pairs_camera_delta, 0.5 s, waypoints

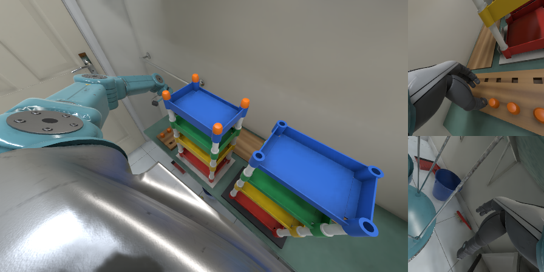R 232 626 603, 6 59 80, 27 -78 56, 96, tips 15 -12 123, 21 106 124, 4 106 125. L -117 -123 782, 4 60 80, -100 4 1, 40, tips 15 -19 124, 21 -74 126, 4 -74 125. Base. Head 38 53. Camera 1458, 0 -60 -80

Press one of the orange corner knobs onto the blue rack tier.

R: position x=+0 y=+0 z=+0 thumb thumb_x=+0 thumb_y=+0 thumb_z=+0 index index_x=+0 index_y=+0 index_z=+0 | L: position x=-20 y=+15 z=+16 rotation rx=+0.0 ry=-0.7 rz=-2.0 grip=-1 thumb thumb_x=+0 thumb_y=+0 thumb_z=+0 index index_x=+0 index_y=+0 index_z=+0 middle middle_x=+0 middle_y=+0 middle_z=+0 | base forward=+0 left=+0 turn_left=+0.0
